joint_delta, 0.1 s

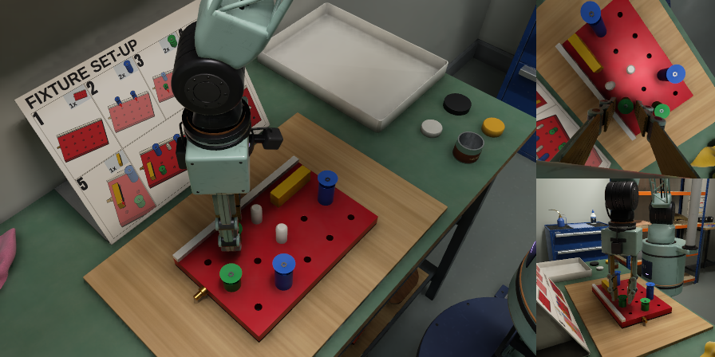R joints -42 36 117 -1 27 -2, 530 454 83, 0 -1 -100, -71 71 -1, 48. Torso joints 154. Camera 129 766 823, 45 -45 -77, -72 -69 -1

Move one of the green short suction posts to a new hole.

R501502505505488494500
